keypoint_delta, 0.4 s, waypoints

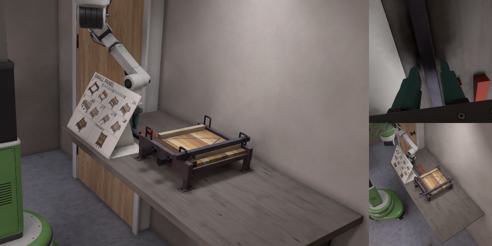R -192 807 2044, 0 100 0, 79 0 62, 32. Base. Camera 842, 3 35 94, 100 -8 0

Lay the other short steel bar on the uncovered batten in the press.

R500519500500501500500500500 B500500500
